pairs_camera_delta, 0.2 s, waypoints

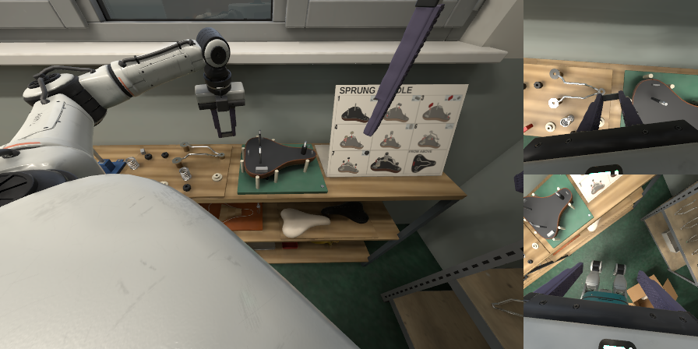R 194 -31 188, 0 69 73, 75 48 -46, 128. L -123 -148 611, -5 52 85, 97 -16 16, 37. Base. Camera 468, 0 -69 -73

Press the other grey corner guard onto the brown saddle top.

R: position x=+0 y=+0 z=+0 rotation rx=+0.0 ry=-0.1 rz=+0.1 | L: position x=+58 y=-22 z=+4 rotation rx=+0.5 ry=+3.4 rz=+3.6 grip=-10 | base forward=+0 left=+0 turn_left=+0.0
